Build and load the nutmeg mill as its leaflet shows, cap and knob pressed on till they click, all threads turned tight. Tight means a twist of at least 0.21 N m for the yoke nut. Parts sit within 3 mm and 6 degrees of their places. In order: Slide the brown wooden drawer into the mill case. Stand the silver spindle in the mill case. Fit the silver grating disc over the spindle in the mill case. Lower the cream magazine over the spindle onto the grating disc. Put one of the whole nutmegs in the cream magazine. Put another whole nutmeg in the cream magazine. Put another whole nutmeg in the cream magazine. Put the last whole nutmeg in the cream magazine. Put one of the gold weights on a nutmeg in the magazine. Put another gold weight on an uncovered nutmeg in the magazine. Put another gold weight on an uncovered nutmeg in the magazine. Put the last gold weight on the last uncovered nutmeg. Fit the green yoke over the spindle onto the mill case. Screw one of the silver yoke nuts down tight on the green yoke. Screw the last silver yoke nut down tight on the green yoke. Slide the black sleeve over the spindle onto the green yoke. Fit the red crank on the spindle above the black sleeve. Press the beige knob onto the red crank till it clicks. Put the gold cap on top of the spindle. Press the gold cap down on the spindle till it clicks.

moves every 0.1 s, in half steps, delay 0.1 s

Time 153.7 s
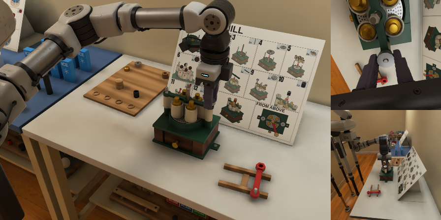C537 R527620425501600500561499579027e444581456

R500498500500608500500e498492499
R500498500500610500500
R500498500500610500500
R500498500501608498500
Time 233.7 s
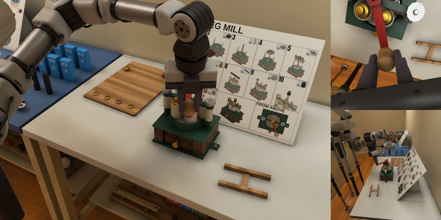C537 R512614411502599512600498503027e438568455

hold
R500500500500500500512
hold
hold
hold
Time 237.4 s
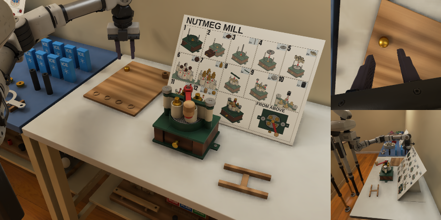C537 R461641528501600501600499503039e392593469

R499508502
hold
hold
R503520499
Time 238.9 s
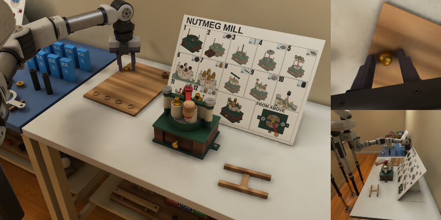C537 R461652529500600501600500503039e391598469

hold
hold
hold
hold
R501488498
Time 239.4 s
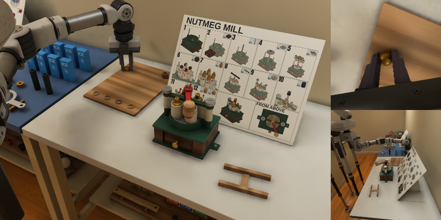C537 R461652529500600501600500503021e391598469

R503470495
R510456478
R523450456
R537450436
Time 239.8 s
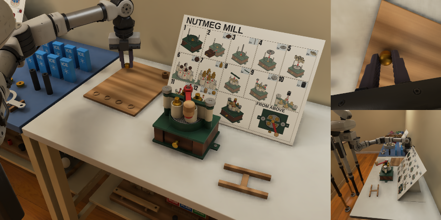C537 R462646526500600502600500503021e390594469

R545456422
R548462417
R547462414
R546462416
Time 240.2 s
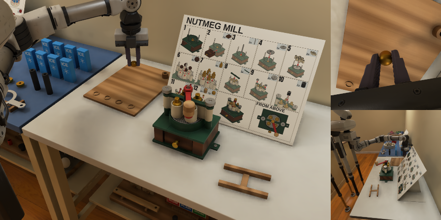C537 R472636509500600502600500503021e391588469

R546464416
R548462417
R549462415
R548464417
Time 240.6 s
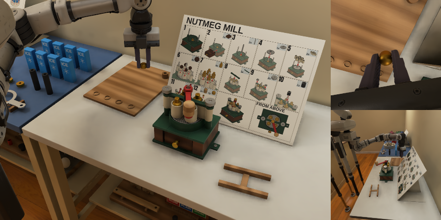C537 R482628490500600501600500503021e396583468

R548462417e536488498
R547462418e541484496
R546464416
R546464416
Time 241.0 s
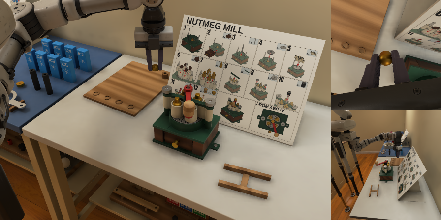C537 R493620472500600501600500503021e405579467

R548464417
R548462417
R548464417
R547464418
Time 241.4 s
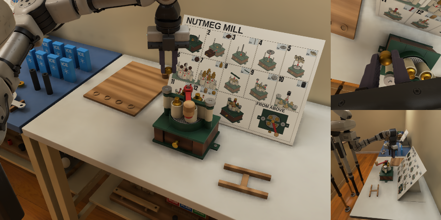C537 R503612453500600501600500503021e417573464

R545466422
R538476434
R527496453
R515508474
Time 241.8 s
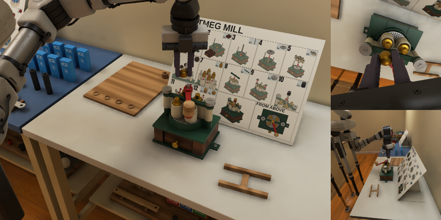C537 R512606437500600501600500503021e427569460

hold
hold
hold
R500500500
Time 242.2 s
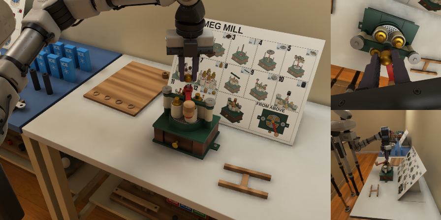C537 R513607435501600501600499503021e428570460

hold
R500500496
R501502491
R500502488
R500502488
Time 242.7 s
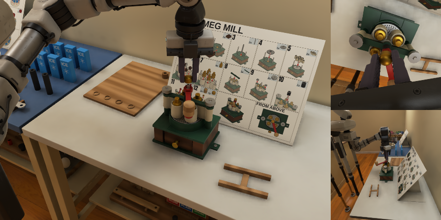C537 R513608434501600501600499503021e428570460

R501504491
R500508496
R499510497
R500510500
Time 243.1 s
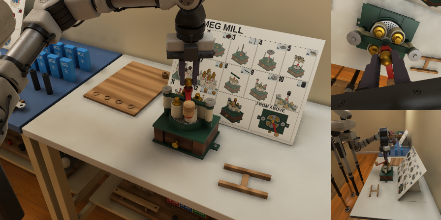C537 R513609432501600501600499503021e428570460

R500512500
R500512500
hold
hold
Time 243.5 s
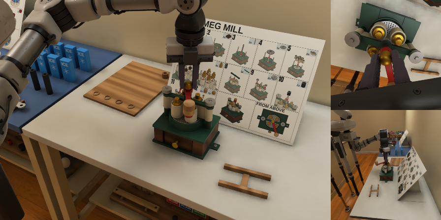C537 R513611432501600501600499503021e428571460

R500500500
hold
hold
hold
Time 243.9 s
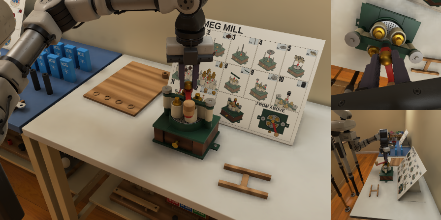C537 R513611432501600501600499503021e428571460

hold
hold
R500500500500500500510
hold
hold
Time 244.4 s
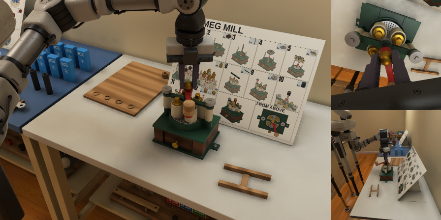C537 R513611432501600501600499503021e428571460

hold
hold
hold
R500496500
R500488500
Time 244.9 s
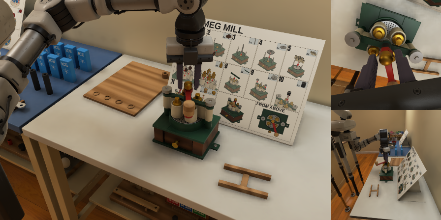C537 R513611432501600501600499503031e428571460

R500482500
R500480500
R500486500
R500494500
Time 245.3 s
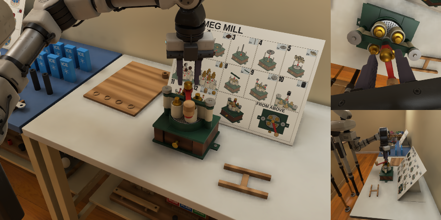C537 R513607432501600501600499503031e429569459

hold
hold
R500500500500500500469
hold
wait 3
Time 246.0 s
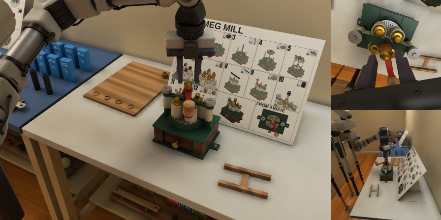C537 R513607432501600501600499503021e429569459

hold
hold
hold
hold
R500504500
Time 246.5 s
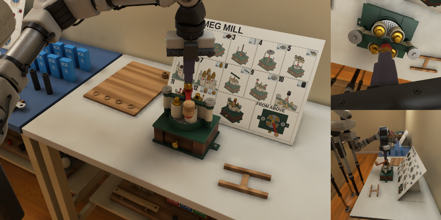C537 R513607432501600501600499503000e429569459

R500508500
R500510500
R500514500
R500518500
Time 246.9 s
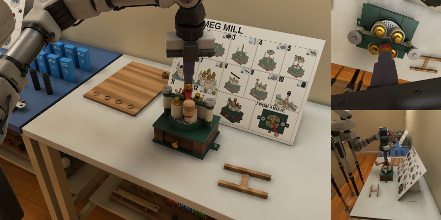C537 R513608432501600501600499503000e428570460

R500522500
R500526500
R500528500
hold
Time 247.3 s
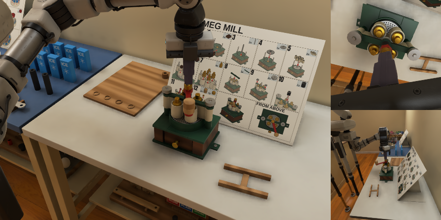C537 R513608432502600502600498503000e428570460

R500528500496502502500
hold
hold
R500510500
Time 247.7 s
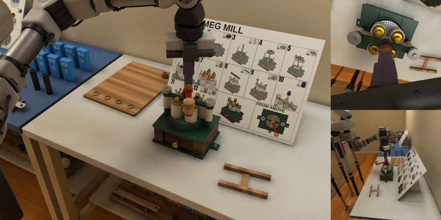C537 R513608432502600501600498503000e428570460

R500492500
R500474500
R498462499
R498474499
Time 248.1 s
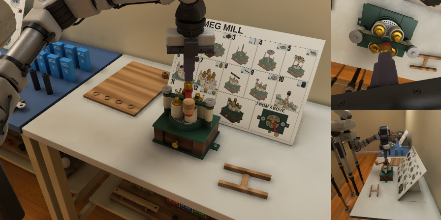C537 R513603432501600500600499502000e429568459

hold
hold
hold
hold
R490484494500500500540
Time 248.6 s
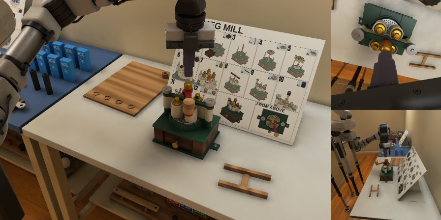C537 R513602432501600500600499502000e429567458

R478462490500500500540
R463440484500500500540
R455426479500500500540
R451420477502500501540
